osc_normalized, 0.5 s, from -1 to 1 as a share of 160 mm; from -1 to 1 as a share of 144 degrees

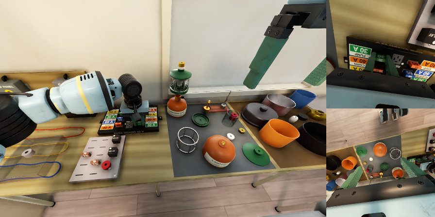R 365 -231 363, 0 0 -100, 0 100 0, 110. L 562 81 38, 1 -1 -100, 1 100 -1, 28. Base. Camera 211 -7 453, 73 -6 -68, -8 -100 0

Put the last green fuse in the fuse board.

[0.000, 0.000, 0.000, 0.000, 0.000, 0.000, -1.00, 0.006, -0.002, 0.000, 0.000, -0.002, 0.000, 0.25, 0.000, 0.000, 0.000]
